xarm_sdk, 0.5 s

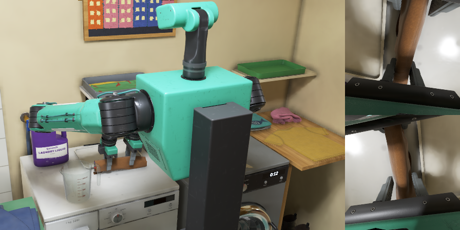R 589 -17 46, 10 13 -99, 99 -1 10, 42. L 593 92 39, 11 3 -99, -99 2 -11, 29. Base. Camera -1005 691 991, 80 -47 -38, -49 -87 5
right.set_servo_cartesian([588.8, -16.6, 46.1, 174.2, -7.5, 90.2])
right.set_gripper_position(328)
left.set_servo_cartesian([592.6, 92.5, 38.6, -173.5, 1.8, -91.1])
left.set_gripper_position(226)
base.move(0.0, 0.0, 0.0)

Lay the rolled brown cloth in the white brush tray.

right.set_servo_cartesian([588.7, -16.1, 45.6, 174.2, -7.5, 90.2])
right.set_gripper_position(413)
left.set_servo_cartesian([593.3, 92.7, 29.3, -174.0, 2.2, -91.1])
left.set_gripper_position(214)
